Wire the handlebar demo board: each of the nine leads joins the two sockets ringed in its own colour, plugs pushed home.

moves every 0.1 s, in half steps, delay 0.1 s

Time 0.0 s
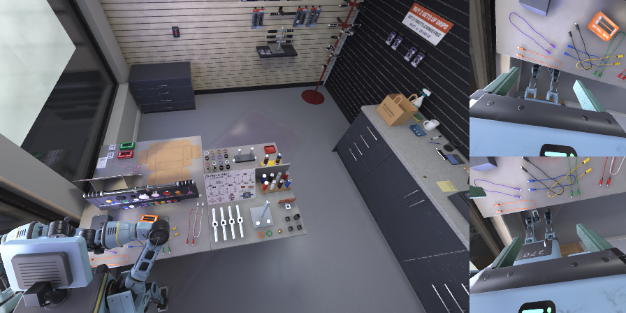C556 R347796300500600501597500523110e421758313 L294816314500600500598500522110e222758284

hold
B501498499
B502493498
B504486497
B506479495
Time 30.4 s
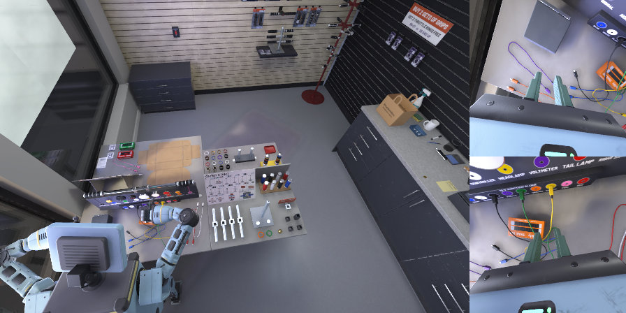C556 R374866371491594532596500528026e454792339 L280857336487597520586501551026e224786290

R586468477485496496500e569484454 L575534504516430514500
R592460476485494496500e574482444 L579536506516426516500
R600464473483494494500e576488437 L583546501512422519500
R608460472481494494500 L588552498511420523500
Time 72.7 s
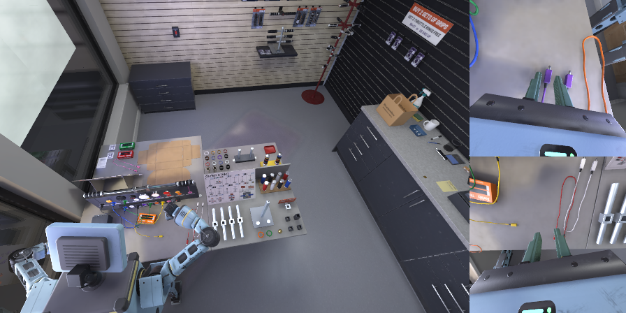C556 R417850360497600507594500535026e482786314 L299907322560579488482500402026e221816286

L504508500
hold
L504510498
hold
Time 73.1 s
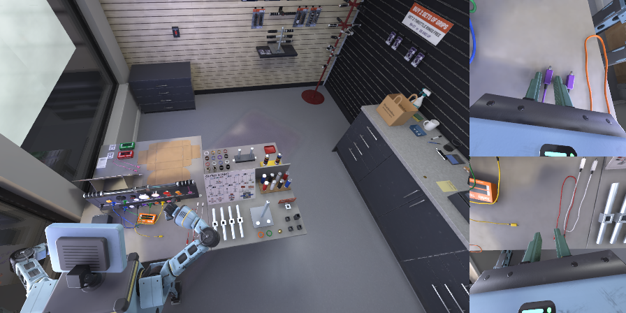C556 R417850360497600507594500535026e482786314 L299907322560579489482500402025e221816286

hold
L504506498
L504502498500500500475
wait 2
L502502500
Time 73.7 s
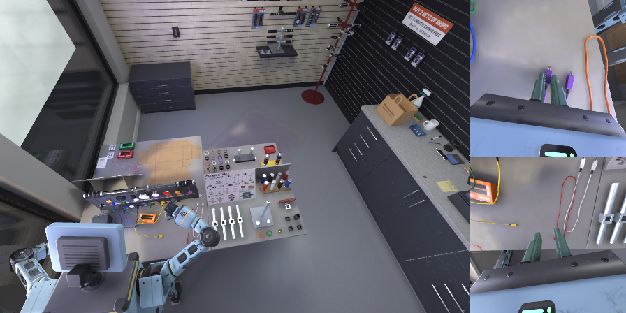C556 R417850360497600507594500535026e482786314 L300907322560579490482501402012e221816286

L502498502498502500500
L507480505498508500500
L511456513500516500500
L516432520500538500500
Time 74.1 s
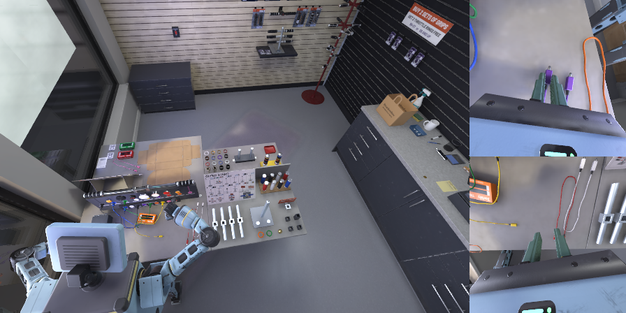C556 R417850360497600507594500535026e482786314 L301901323559579484474500404012e221815288

L521420524500560500500
L523428528500576500500
L521442528498586500500e574480589
L519452528498590500500e586480589
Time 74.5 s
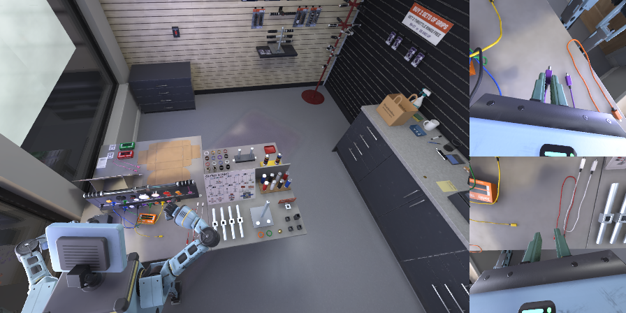C556 R417850360497600507594500535026e482786314 L305888328544579458431500428012e232810302

L517454528498590500500e593482580
L517454528500588500500e596482570
L516454533500588500500e599480562
L514460535500590500500e600480554
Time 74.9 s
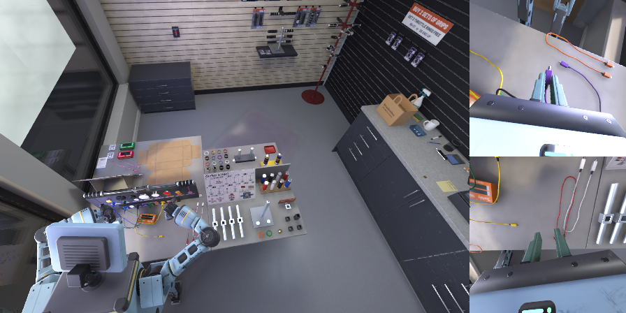C556 R417850360497600507594500535026e482786314 L309878335509579439401500486012e252805318

L514464537498590500500e599480544
L514466539500588500500
L516472540500588500500
L517478544500590500500e590462518
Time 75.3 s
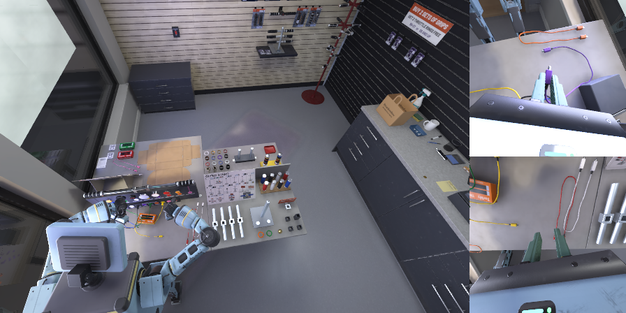C556 R417850360497600507594500535026e482786314 L312871343470579447413500550012e272801326

L517484546500590500500e584458511
L519486548500588500500
L521492548500588500500
L523500548500590500500
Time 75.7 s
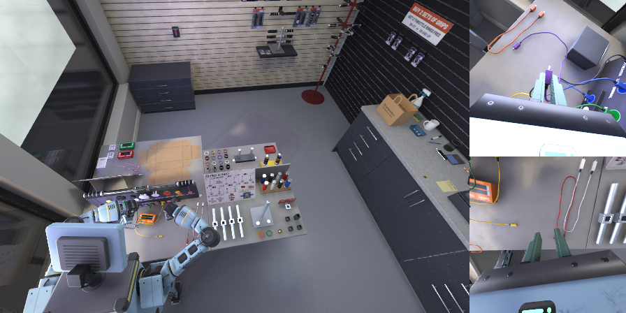C556 R417850360497600507594500535026e482786314 L316868353443578476462500593012e287795328

L525502550500590500500
L527508549500590500500
L530514551498588498500
L534516551498588498500
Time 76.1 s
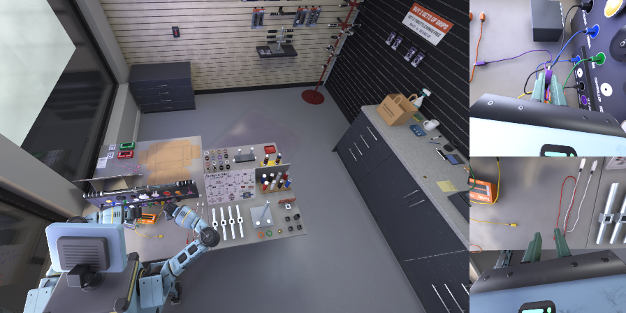C556 R417850360497600507594500535026e482786314 L323870365442579521535500594012e291791327

L535516548500588500500
L535516546500590500500
L537518546500590498500
L536524552500586498500
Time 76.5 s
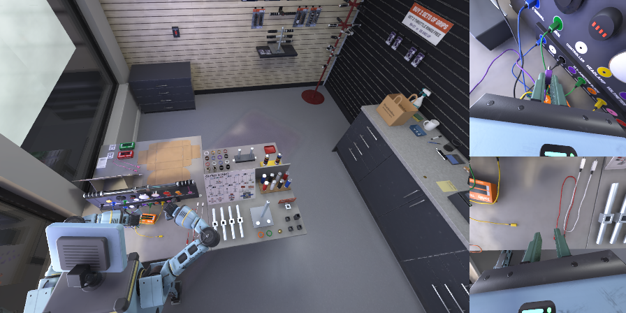C556 R417850360497600507594500535026e482786314 L330873374464579550581500558012e287789327

L532530557498580500500
L517536561498558500500
L502540558500534498500
L495548543500516498500
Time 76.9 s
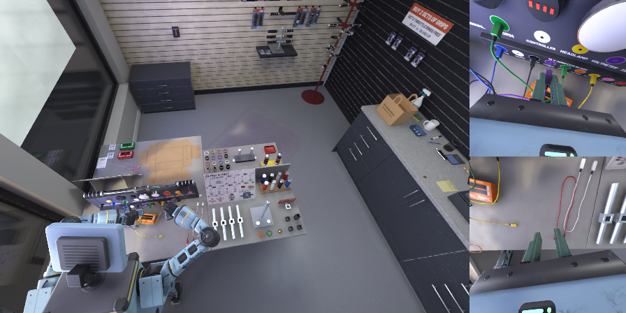C556 R417850360497600507594500535026e482786314 L334880387489579560598500518012e282793327

L497556525e501554506
L499556510e507556505
L498550502
L500536498
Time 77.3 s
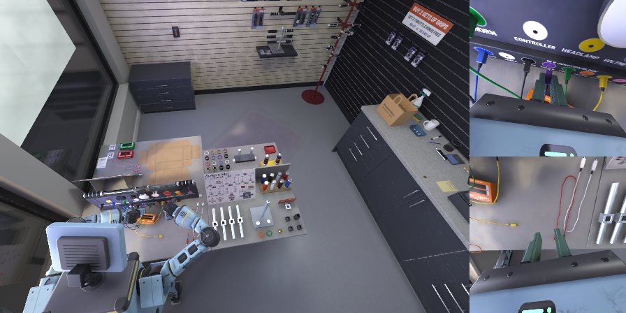C556 R417849360497600507594500535026e483786314 L334892390490579561599500516012e283803328

L501534492
L501520494
L500510498
L500504502
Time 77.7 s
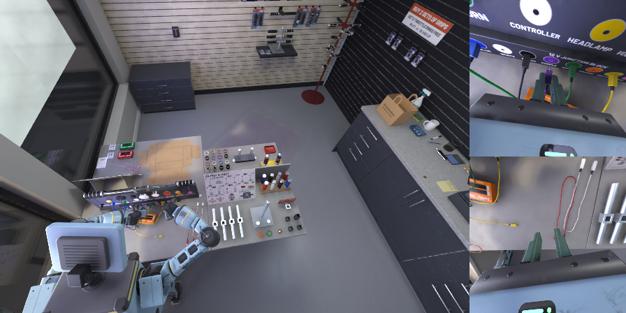C556 R417850360497600507594500535026e482786314 L334897389490579560599500516012e283806328

Le496510498
L500500502
hold
hold
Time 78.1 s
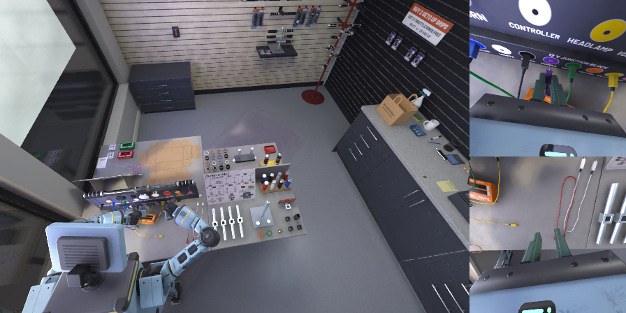C556 R417850360497600507594500535026e482786314 L334897390490579560599500516012e283808328

hold
hold
L500506502504500502500
L500512504506500501500
